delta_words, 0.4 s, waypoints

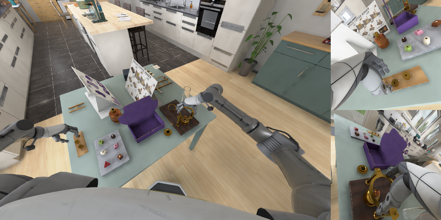R 147 595 463, -2 100 3, -97 -3 23, 97, tips 9 -5 134, 26 108 136, 7 109 136, -11 47 60. L -601 661 306, 1 100 0, -64 0 -77, 37, tips 14 -24 134, 26 -77 135, 6 -78 135, -11 -44 71. Base. Camera 737, 0 78 63, 100 0 0

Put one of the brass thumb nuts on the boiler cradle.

R right 0 close 15t499526502i498488502m500486500r500500500 L right 2 down 28 near 1 tipaway 0 close 9t500492500i499504500m500503500r500500499
